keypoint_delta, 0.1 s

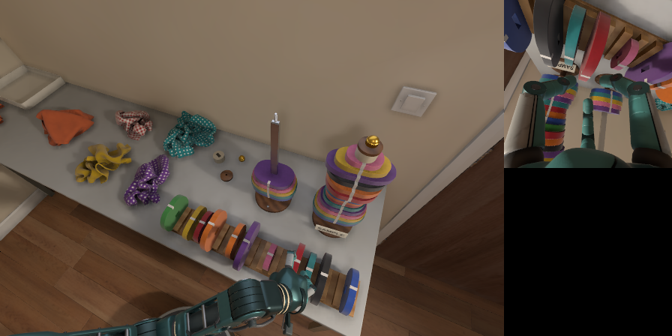R 74 724 161, 23 77 59, -84 -15 53, 43, tips 0 -30 152, 26 15 152, -26 15 152. Base. Camera 1692, -5 82 57, 100 6 0

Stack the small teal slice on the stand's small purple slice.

R516515484502510481488522477t500500500i500500500m500500500 B500500500
